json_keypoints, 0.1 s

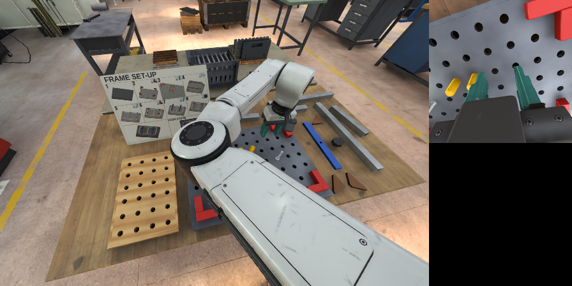R 822 -110 95, 0 0 -100, -9 -100 0, 44. Base. Head -12 55. Camera 513 181 540, 56 -12 -82, -21 -98 0
{"arm": {"points": [821.5, -109.3, 215.1, 824.6, -77.5, 95.1, 818.7, -141.5, 95.2]}, "base": [0.0, 0.0, 0.000], "head": [-0.208, 0.960]}

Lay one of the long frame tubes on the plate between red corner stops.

{"arm": {"points": [821.1, -109.6, 215.2, 824.3, -77.7, 95.2, 818.4, -141.7, 95.2]}, "base": [17.4, -45.5, 0.000], "head": [-0.206, 0.961]}
